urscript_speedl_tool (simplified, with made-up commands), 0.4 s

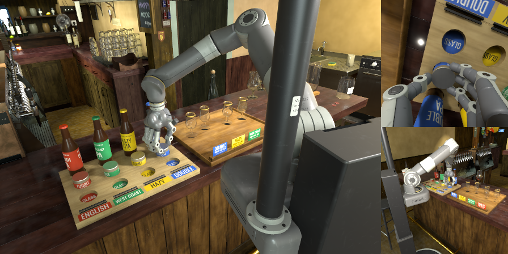R -148 557 918, 0 100 0, -65 0 -76, 51, tips 0 -40 175, 30 20 177, 0 34 177, -30 17 177. Base. Camera 622, -2 46 89, 100 4 0

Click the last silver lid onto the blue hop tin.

speedl(in_tool([0.001, 0.002, -0.049, 0.00, 0.00, 0.00]), a=5)
rq_move(195)
set_thumb([0.000, 0.000, 0.000])
set_index([0.000, 0.000, 0.000])
set_middle([0.000, 0.000, 0.000])
set_ring([0.000, 0.000, 0.000])
set_base([0.000, 0.000, 0.000])
